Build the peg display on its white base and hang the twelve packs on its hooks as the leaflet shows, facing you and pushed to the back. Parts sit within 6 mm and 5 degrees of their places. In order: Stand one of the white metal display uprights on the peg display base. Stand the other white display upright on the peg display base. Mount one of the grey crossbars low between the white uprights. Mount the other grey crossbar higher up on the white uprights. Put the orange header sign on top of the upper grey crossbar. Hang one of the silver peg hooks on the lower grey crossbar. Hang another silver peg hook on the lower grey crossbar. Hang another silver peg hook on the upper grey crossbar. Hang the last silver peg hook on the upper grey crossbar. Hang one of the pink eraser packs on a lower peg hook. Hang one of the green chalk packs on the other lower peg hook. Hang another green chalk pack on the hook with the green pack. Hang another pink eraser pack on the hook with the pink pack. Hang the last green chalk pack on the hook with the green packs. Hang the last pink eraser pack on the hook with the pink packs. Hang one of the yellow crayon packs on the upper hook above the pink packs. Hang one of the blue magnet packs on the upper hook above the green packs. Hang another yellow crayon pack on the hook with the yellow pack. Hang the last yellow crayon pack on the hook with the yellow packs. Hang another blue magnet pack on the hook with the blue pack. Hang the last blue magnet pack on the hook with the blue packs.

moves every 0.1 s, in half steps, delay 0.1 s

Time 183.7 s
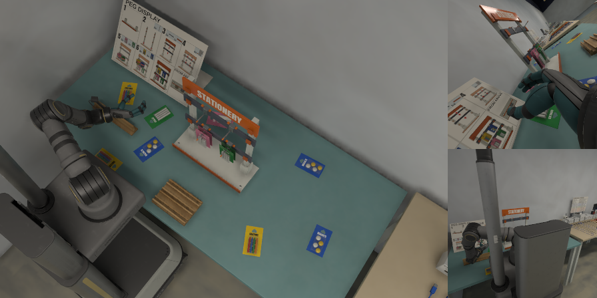C564 R428889490560501580580499440045t513510604i520568605m506568605e372822431

hold
hold
hold
hold
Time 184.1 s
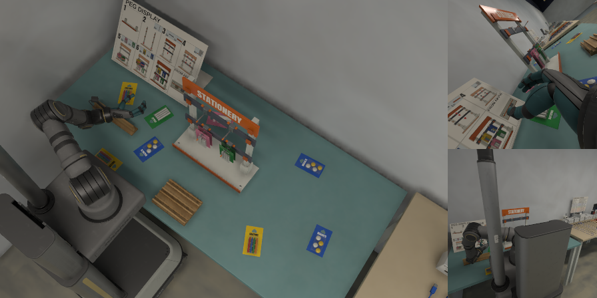C564 R429889490560501580580499440045t513510604i520568605m506568605e372823432

hold
R511512502491504508500t500499500i500502500m500502500
R520526506478508517500
R533542514461516532500
R539552520446522545500t500499500
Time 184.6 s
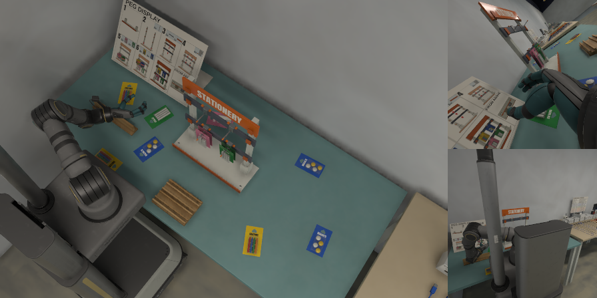C564 R429890490561506579579500439047t513510604i520569605m506569605e373822432

R546554523436526559500
R549550521429528570500
R553538516429524577500
R554528510429520582500
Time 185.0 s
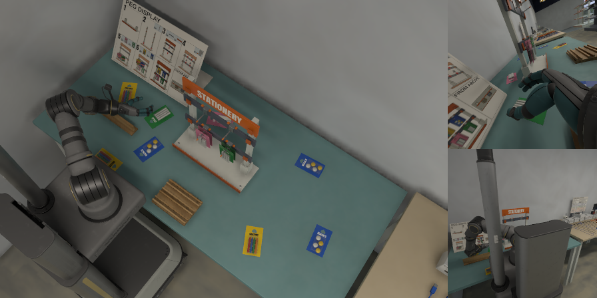C564 R436900492564546562570499429048t513509604i520570605m506570605e386817438

R552516502434514579500
R548510497441510574500
R541506493450506566500
R534508490459502555500
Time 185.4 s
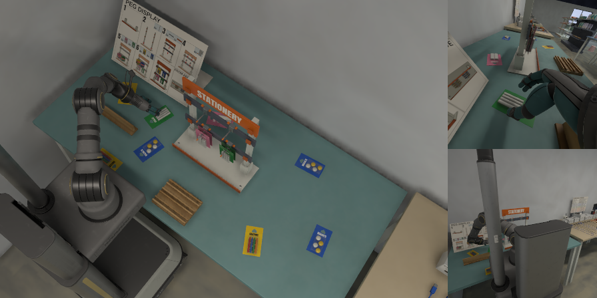C564 R443905492541586531562499422048t513509604i520570605m506570605e407813440

R525510491470500541500
R515514493481500529500
hold
R503506498
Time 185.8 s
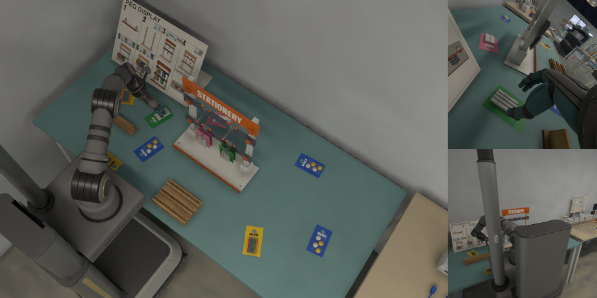C564 R447907491517598513562500421048t513509604i520570605m506570605e418816441

hold
hold
R502512499
R503526498498500501500e490520507
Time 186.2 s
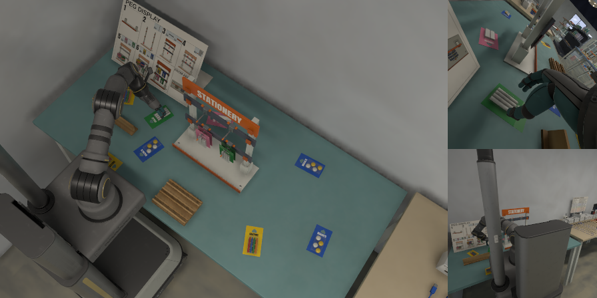C564 R447908490514598511561500421048t513509604i520570605m506570605e419816441

R502540496e494530509
R502546496
R501542497
R502536499t500503500i500497500m500497500
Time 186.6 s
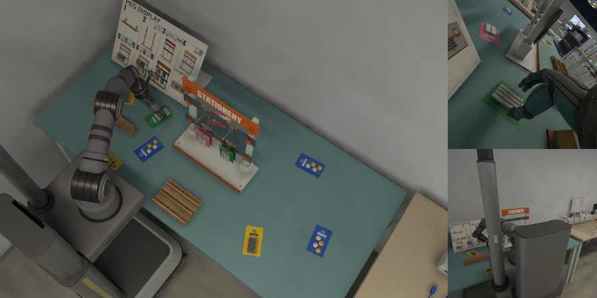C564 R447914490513599510561500421048t513509604i520570605m506570605e418820442

R500524500t500505500i500495500m500495500
R500514500t500505500i500495500m500495500
Rt500505500i500495500m500495500
Rt500504500i500495500m500494500
